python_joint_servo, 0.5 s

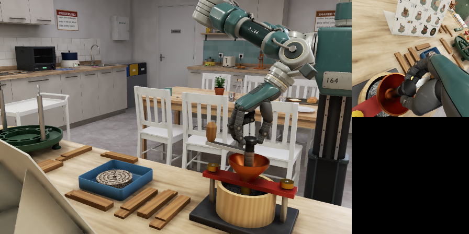R joints 117 39 -124 115 73 -90 134, 514 -179 1127, 2 2 -100, 51 -86 -1, 29, tips 15 25 124, 24 69 125, 5 70 125, -9 40 58, -21 40 53. Torso joints 834. Base. Camera 1236 -16 1357, -86 -44 -24, -46 89 1
arm.servo_j([2.034, 0.675, -2.172, 2.013, 1.280, -1.564, 2.339])
arm.gripper.move(0.029)
arm.move_thumb(0.015, 0.025, 0.124)
arm.move_index(0.024, 0.069, 0.125)
arm.move_middle(0.005, 0.070, 0.125)
arm.move_ring(-0.009, 0.040, 0.058)
arm.move_little(-0.021, 0.040, 0.053)
torso.move(0.834)
base.move(0.000, 0.000, 0.000)

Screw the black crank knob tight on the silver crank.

arm.servo_j([1.932, 0.522, -2.098, 1.694, 1.670, -1.833, 2.900])
arm.gripper.move(0.014)
arm.move_thumb(0.019, 0.044, 0.119)
arm.move_index(0.022, 0.060, 0.123)
arm.move_middle(0.006, 0.059, 0.121)
arm.move_ring(-0.010, 0.042, 0.056)
arm.move_little(-0.021, 0.040, 0.052)
